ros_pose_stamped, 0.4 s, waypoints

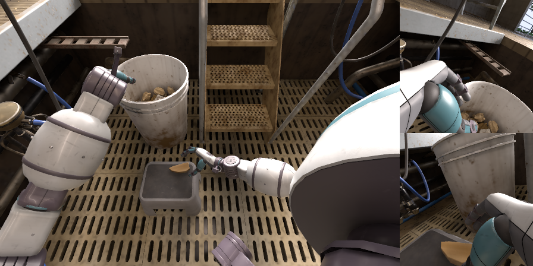R 569 -264 279, 41 65 -64, 90 -42 15, 94, tips 22 1 153, 30 116 155, 6 116 154. L 859 -227 695, 34 -68 -65, -89 -45 0, 40, tips 21 -28 153, 30 -89 154, 6 -88 155. Camera 261 -51 1110, 40 -40 -82, -71 -71 0
right_pose: {position: {x: 0.5689, y: -0.2643, z: 0.2792}, orientation: {x: -0.748, y: -0.511, z: -0.389, w: 0.168}}
right_gripper: {position: 0.0945}
right_thumb: {thumb_x: 0.0217, thumb_y: 0.0009, thumb_z: 0.1532}
right_index: {index_x: 0.0297, index_y: 0.1158, index_z: 0.1550}
right_middle: {middle_x: 0.0059, middle_y: 0.1157, middle_z: 0.1544}
left_pose: {position: {x: 0.8586, y: -0.2266, z: 0.6952}, orientation: {x: 0.773, y: -0.477, z: 0.357, w: 0.220}}
left_gripper: {position: 0.0404}
left_thumb: {thumb_x: 0.0215, thumb_y: -0.0275, thumb_z: 0.1533}
left_index: {index_x: 0.0302, index_y: -0.0887, index_z: 0.1543}
left_middle: {middle_x: 0.0062, middle_y: -0.0879, middle_z: 0.1545}

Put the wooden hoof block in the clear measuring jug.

right_pose: {position: {x: 0.5818, y: -0.2500, z: 0.2500}, orientation: {x: -0.750, y: -0.508, z: -0.389, w: 0.167}}
right_gripper: {position: 0.0725}
right_thumb: {thumb_x: 0.0217, thumb_y: 0.0118, thumb_z: 0.1532}
right_index: {index_x: 0.0297, index_y: 0.1033, index_z: 0.1549}
right_middle: {middle_x: 0.0059, middle_y: 0.1048, middle_z: 0.1544}
left_pose: {position: {x: 0.8586, y: -0.2260, z: 0.6954}, orientation: {x: 0.773, y: -0.476, z: 0.357, w: 0.220}}
left_gripper: {position: 0.0407}
left_thumb: {thumb_x: 0.0218, thumb_y: -0.0275, thumb_z: 0.1533}
